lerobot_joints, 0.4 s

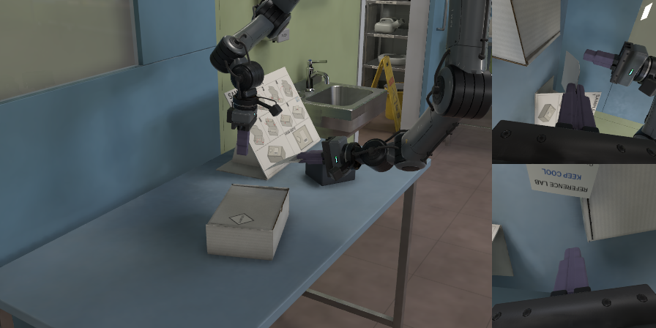R joints 26 33 -56 94 -78 -55 162, 368 -184 1021, 7 -5 -100, 56 83 -1, 0. L joints 16 24 -110 80 51 6 -56, 241 -64 1022, 59 -78 -21, 13 -17 98, 0. Torso joints 754. Base. Camera 877 1222 1574, -32 -87 -37, -94 35 -2
{"right_j1.pos": 25.6, "right_j2.pos": 33.3, "right_j3.pos": -55.8, "right_j4.pos": 93.8, "right_j5.pos": -77.7, "right_j6.pos": -54.5, "right_j7.pos": 161.6, "right_grip.pos": 0, "left_j1.pos": 15.7, "left_j2.pos": 24.1, "left_j3.pos": -110.5, "left_j4.pos": 80.3, "left_j5.pos": 51.3, "left_j6.pos": 5.6, "left_j7.pos": -56.1, "left_grip.pos": 0, "t1.pos": 754.1, "forward.pos": 0.0, "left.pos": 0.0, "turn_left.pos": 0.0}

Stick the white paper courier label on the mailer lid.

{"right_j1.pos": 25.6, "right_j2.pos": 33.4, "right_j3.pos": -55.7, "right_j4.pos": 93.9, "right_j5.pos": -77.9, "right_j6.pos": -54.5, "right_j7.pos": 161.8, "right_grip.pos": 0, "left_j1.pos": 14.4, "left_j2.pos": 21.5, "left_j3.pos": -101.7, "left_j4.pos": 74.4, "left_j5.pos": 56.6, "left_j6.pos": -0.2, "left_j7.pos": -51.1, "left_grip.pos": 0, "t1.pos": 753.5, "forward.pos": -0.1, "left.pos": 0.0, "turn_left.pos": 0.0}
